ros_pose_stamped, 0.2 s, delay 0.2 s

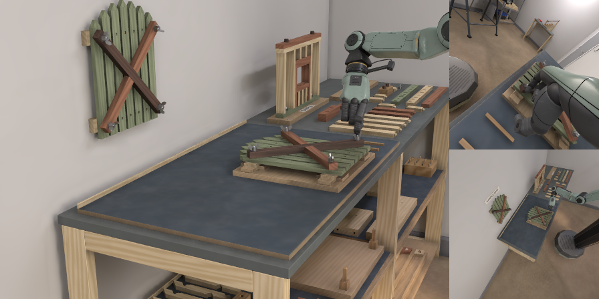R 491 -302 90, 0 0 -100, 20 98 0, 40, tips 19 16 141, 19 98 142, 8 53 89, -13 48 79. Base. Camera 726 1496 580, 9 -95 -29, -100 -8 -2
pose: {position: {x: 0.4912, y: -0.3021, z: 0.0896}, orientation: {x: 0.103, y: 0.995, z: 0.001, w: 0.002}}
gripper: {position: 0.0404}
thumb: {thumb_x: 0.0193, thumb_y: 0.0162, thumb_z: 0.1405}
index: {index_x: 0.0190, index_y: 0.0985, index_z: 0.1418}
middle: {middle_x: 0.0083, middle_y: 0.0528, middle_z: 0.0892}
ring: {ring_x: -0.0135, ring_y: 0.0482, ring_z: 0.0793}
base: {forward: 0.0000, left: 0.0000, turn_left: 0.000}

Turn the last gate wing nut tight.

pose: {position: {x: 0.4838, y: -0.3010, z: 0.0892}, orientation: {x: 0.088, y: 0.996, z: 0.001, w: 0.002}}
gripper: {position: 0.0378}
thumb: {thumb_x: 0.0193, thumb_y: 0.0172, thumb_z: 0.1375}
index: {index_x: 0.0196, index_y: 0.0945, index_z: 0.1387}
middle: {middle_x: 0.0083, middle_y: 0.0528, middle_z: 0.0894}
ring: {ring_x: -0.0135, ring_y: 0.0483, ring_z: 0.0789}
base: {forward: -0.0001, left: 0.0000, turn_left: 0.000}
